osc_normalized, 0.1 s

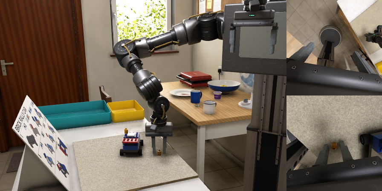R 339 -357 32, 0 0 -100, 53 -85 0, 32. L 316 -15 465, 0 0 -100, 0 -100 0, 110. Base. Camera 1257 219 560, -79 -56 -25, -57 82 -3

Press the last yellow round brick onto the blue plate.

[0.000, 0.000, 0.000, 0.000, 0.000, 0.000, 1.00, 0.000, 0.000, 0.000, 0.000, 0.000, 0.000, -1.00, 0.000, 0.000, 0.000]
